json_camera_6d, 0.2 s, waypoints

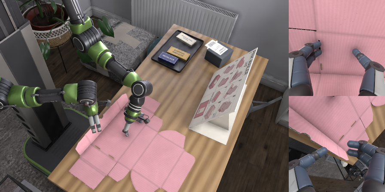R -216 137 1144, 9 84 54, 28 50 -82, 45, tips 0 -31 130, 12 31 131, -12 31 131. L -55 148 1236, -3 59 81, -56 66 -50, 79, tips 0 49 145, 12 -47 147, -12 -47 146. Base. Camera 1900, 3 -60 -80
{"right": {"position": [-0.216, 0.137, 1.144], "rotation": [0.957, -0.221, 0.187, 0.276, 0.501, -0.820], "gripper": 0.045, "thumb": [0.000, -0.031, 0.130], "index": [0.012, 0.031, 0.131], "middle": [-0.012, 0.031, 0.131]}, "left": {"position": [-0.055, 0.148, 1.236], "rotation": [0.830, 0.462, -0.313, -0.558, 0.660, -0.503], "gripper": 0.079, "thumb": [0.000, 0.049, 0.145], "index": [0.012, -0.047, 0.147], "middle": [-0.012, -0.047, 0.146]}, "base": [0.000, 0.000, 0.000]}

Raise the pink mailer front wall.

{"right": {"position": [-0.222, 0.132, 1.130], "rotation": [0.989, -0.135, 0.060, 0.122, 0.515, -0.848], "gripper": 0.047, "thumb": [0.000, -0.032, 0.130], "index": [0.012, 0.032, 0.131], "middle": [-0.012, 0.032, 0.131]}, "left": {"position": [-0.057, 0.157, 1.250], "rotation": [0.827, 0.465, -0.316, -0.562, 0.666, -0.491], "gripper": 0.094, "thumb": [0.000, 0.059, 0.145], "index": [0.012, -0.047, 0.147], "middle": [-0.012, -0.057, 0.147]}, "base": [0.000, 0.000, 0.000]}
